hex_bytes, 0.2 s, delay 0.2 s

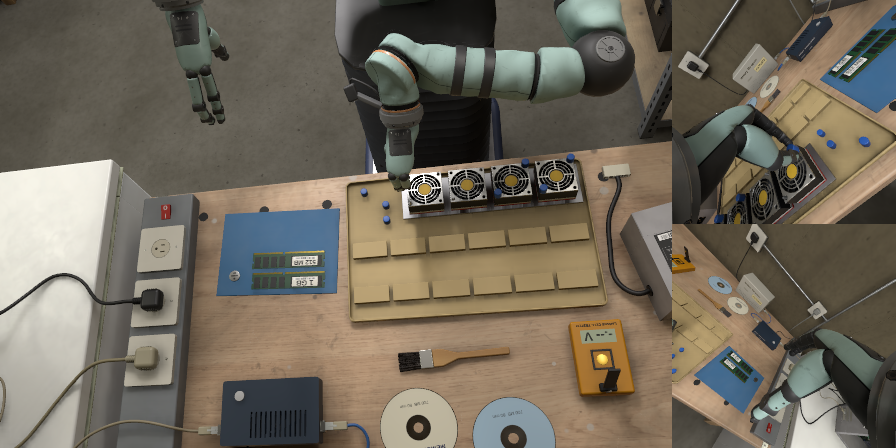R -291 655 496, 0 100 0, -3 0 -100, 81, tips 13 -10 103, 18 89 104, 3 90 105. L -78 929 468, -1 100 -1, 0 1 100, 1, tips 13 -29 105, 13 -49 106, 5 -37 55. Camera 1900, -18 90 39, 98 20 0

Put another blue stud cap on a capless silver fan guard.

8008008008008008000008008008008008008008008008005B289881580780F853FF0800800800800800800800800800
